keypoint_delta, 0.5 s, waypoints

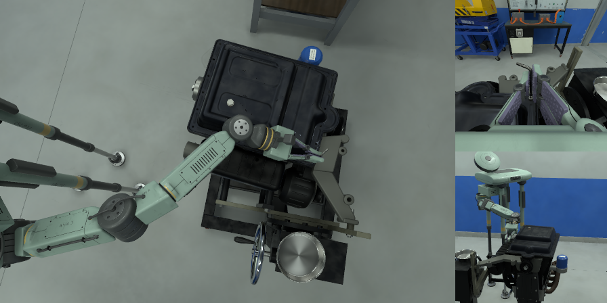R 249 860 133, 92 30 -25, -26 0 -96, 4. Camera 1885, 0 99 17, 100 0 0

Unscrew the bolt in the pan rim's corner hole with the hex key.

R501503500498499496501500504
